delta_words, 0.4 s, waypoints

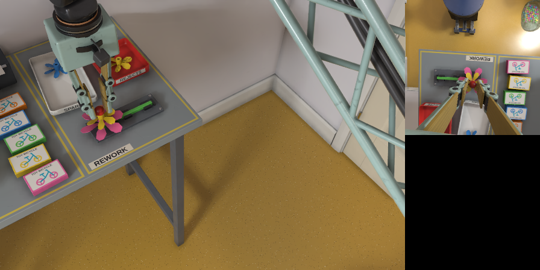R -219 783 687, 0 100 0, -86 0 -50, 28. Camera 871, 3 79 61, 100 -3 0

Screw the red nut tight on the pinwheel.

R right 0 ccw 38
